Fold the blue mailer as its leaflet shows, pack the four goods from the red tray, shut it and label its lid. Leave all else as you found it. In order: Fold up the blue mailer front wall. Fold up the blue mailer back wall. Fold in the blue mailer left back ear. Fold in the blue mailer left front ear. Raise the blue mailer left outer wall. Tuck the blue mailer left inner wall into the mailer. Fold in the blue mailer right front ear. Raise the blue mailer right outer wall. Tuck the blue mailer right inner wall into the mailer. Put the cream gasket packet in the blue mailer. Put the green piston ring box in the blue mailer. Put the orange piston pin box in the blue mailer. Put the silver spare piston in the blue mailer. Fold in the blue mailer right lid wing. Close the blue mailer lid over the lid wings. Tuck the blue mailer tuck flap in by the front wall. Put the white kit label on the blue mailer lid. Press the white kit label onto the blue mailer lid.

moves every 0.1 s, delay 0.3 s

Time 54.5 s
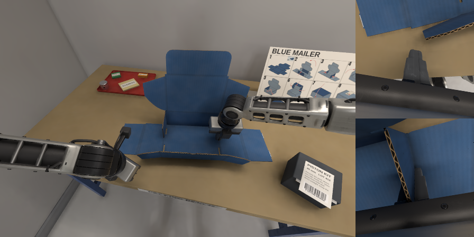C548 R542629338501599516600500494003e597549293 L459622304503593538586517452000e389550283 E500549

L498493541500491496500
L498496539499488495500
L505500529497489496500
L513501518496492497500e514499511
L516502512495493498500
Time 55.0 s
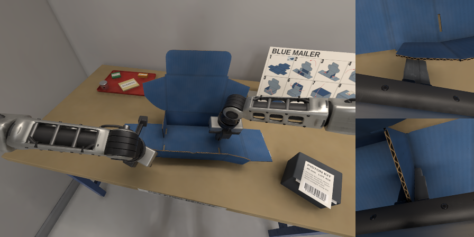C548 R542630338501599516600500494003e597549293 L469620316502593537590514459000e398552290 E500549

L517502511494493498500
L518503510494492498500
L519502509494492498500
L520501510494493498500
L521502509494493498500
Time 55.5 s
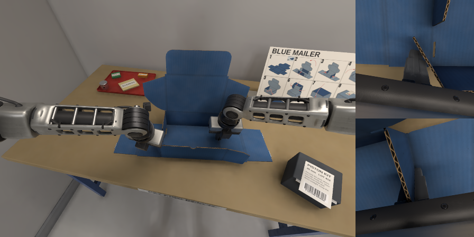C548 R542629338501599516600500494003e597549293 L475620326502595530597506475000e405552295 E500549

L524505503492492499500
L529507497491492499500
L524508490492494500500
L517508485495498500500e515504503
L512507485
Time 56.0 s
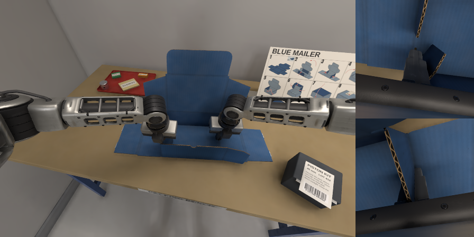C548 R542629338501599516600500494003e598549293 L486621329501598518599501489000e417555300 E500549

L508506488
L505504493
hold
hold
hold
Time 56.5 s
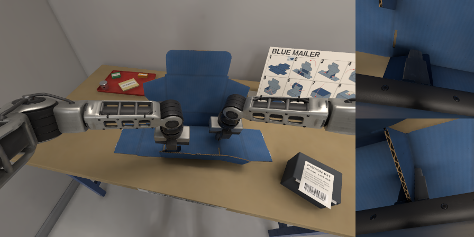C548 R542630338501599516600500494003e597550293 L494624321501599511600500494000e424558302 E500549

hold
L500500505
L501494521
L503485536
L503471530
L500460516499500500510
